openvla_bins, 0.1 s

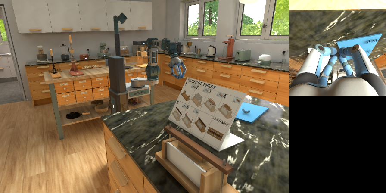R 285 -160 1548, 27 95 -14, 89 -30 -33, 14, tips 0 -17 156, 16 0 156, 0 16 156, -16 0 156. Base. Camera 553, -3 -95 -32

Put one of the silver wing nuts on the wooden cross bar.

128 128 128 128 128 128 0 128 128 128 128 128 128 128 128 128 128 128 128 106 128 132
